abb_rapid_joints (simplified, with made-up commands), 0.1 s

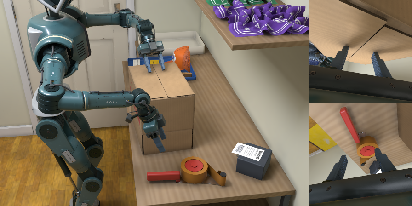R joints 96 90 -106 103 78 -61 27, 438 -505 979, 37 -7 -93, 19 98 1, 65. L joints 84 18 -78 99 81 -57 6, 459 -118 1099, 19 -67 -72, 96 27 0, 56. Torso joints 449. Base. Camera 303 -1585 1828, 8 85 -53, 99 -11 -1
T_ROB_R: MoveAbsJ [96.1,90.0,-105.8,102.9,78.2,-60.6,27.4], v10, fine, tool0;
T_ROB_R: g_MoveTo 65.4;
T_ROB_L: MoveAbsJ [83.8,18.2,-78.4,98.7,81.5,-56.8,6.0], v10, fine, tool0;
T_ROB_L: g_MoveTo 56.0;
Set_torso [449.4];
Set_base [0.0,0.0,0.0];

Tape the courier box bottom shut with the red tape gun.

T_ROB_R: MoveAbsJ [93.2,89.3,-107.4,101.0,77.5,-55.9,27.2], v300, fine, tool0;
T_ROB_L: MoveAbsJ [83.1,17.5,-79.3,97.3,81.9,-57.3,5.2], v100, fine, tool0;
T_ROB_L: g_MoveTo 55.9;
